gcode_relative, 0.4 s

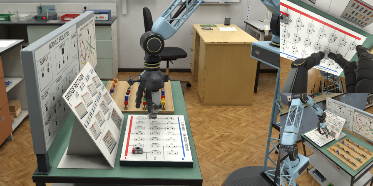R 773 175 101, 0 4 -100, 6 -100 -4, 10, tips 0 -18 175, 30 100 175, 0 15 176, -30 100 175. Camera 1096 1321 630, -22 -91 -35, -97 23 -1

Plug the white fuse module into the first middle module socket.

G91 G1 X20.0 Y95.1 Z-2.1 A0.5 B-0.1 C-11.9 S0.0
